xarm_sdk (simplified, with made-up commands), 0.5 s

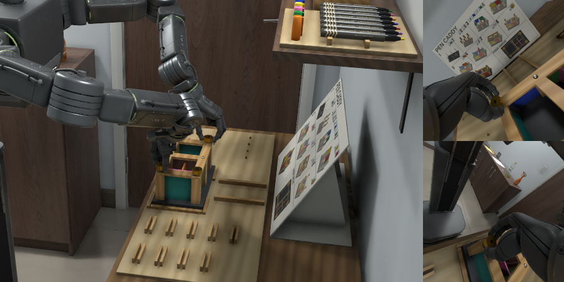R 443 -88 120, 1 -1 -100, -57 82 -1, 21, tips 12 23 104, 20 57 105, 5 56 105, -8 34 55, -18 33 49. L 535 91 120, -1 1 -100, -100 -2 1, 22, tips 13 -21 104, 20 -56 105, 5 -56 105, -8 -34 55, -18 -33 49. Base. Camera 726 -1442 868, -11 89 -44, 99 14 4
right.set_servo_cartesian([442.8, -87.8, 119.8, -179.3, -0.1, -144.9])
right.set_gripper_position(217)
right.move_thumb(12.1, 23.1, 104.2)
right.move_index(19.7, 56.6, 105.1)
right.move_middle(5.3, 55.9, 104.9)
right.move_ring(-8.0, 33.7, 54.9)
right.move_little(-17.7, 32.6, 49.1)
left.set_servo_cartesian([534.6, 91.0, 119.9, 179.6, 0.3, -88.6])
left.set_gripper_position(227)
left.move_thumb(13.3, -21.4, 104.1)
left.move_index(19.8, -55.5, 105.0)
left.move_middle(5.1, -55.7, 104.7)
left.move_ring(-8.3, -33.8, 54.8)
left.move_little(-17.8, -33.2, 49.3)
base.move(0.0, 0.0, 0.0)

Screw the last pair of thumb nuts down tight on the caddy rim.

right.set_servo_cartesian([442.3, -87.4, 120.2, -179.7, -0.1, -195.9])
right.set_gripper_position(35)
right.move_thumb(14.7, 41.2, 99.0)
right.move_index(18.7, 47.2, 103.0)
right.move_middle(5.4, 47.5, 102.5)
right.move_ring(-8.0, 33.7, 50.8)
right.move_little(-16.8, 32.9, 46.4)
left.set_servo_cartesian([534.5, 91.8, 120.1, 179.8, -0.1, -135.9])
left.set_gripper_position(35)
left.move_thumb(13.2, -38.0, 100.3)
left.move_index(18.5, -46.9, 102.7)
left.move_middle(5.1, -46.9, 102.2)
left.move_ring(-8.2, -33.4, 51.1)
left.move_little(-17.4, -33.2, 45.5)
